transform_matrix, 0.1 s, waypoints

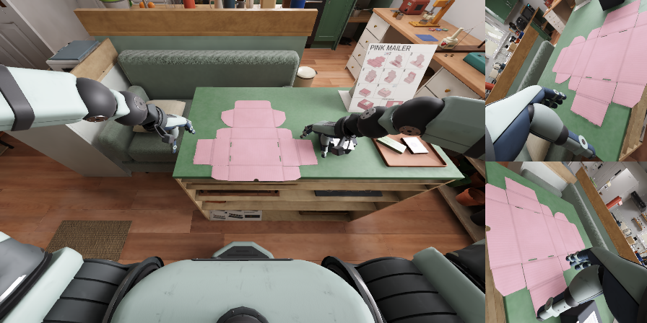R 468 -242 1007, -1 0 -100, 87 50 -1, 81, tips 13 -10 103, 18 89 104, 3 90 105, -11 90 102. L 471 195 1030, -8 4 -100, -90 42 9, 81, tips 13 10 103, 18 -89 104, 3 -89 105, -11 -90 102. Base. Head 0 57. Camera 123 -1 1442, 54 0 -84, 0 -100 0
right matrix: -0.498 0.867 -0.006 0.468 0.867 0.498 -0.002 -0.242 0.001 -0.007 -1.000 1.007; gripper: 0.081; thumb: 0.013 -0.010 0.103; index: 0.018 0.089 0.104; middle: 0.003 0.090 0.105; ring: -0.011 0.090 0.102
left matrix: -0.426 -0.902 -0.077 0.471 -0.905 0.424 0.036 0.195 0.000 0.085 -0.996 1.030; gripper: 0.081; thumb: 0.013 0.010 0.103; index: 0.018 -0.089 0.104; middle: 0.003 -0.089 0.105; ring: -0.011 -0.090 0.102
base: 0.000 0.000 0.000
head: -0.002 0.999

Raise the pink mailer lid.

right matrix: -0.494 0.869 -0.011 0.468 0.869 0.494 0.004 -0.242 0.009 -0.008 -1.000 1.007
left matrix: -0.472 -0.881 -0.046 0.474 -0.882 0.472 0.014 0.217 0.009 0.047 -0.999 1.014
head: 0.000 0.984
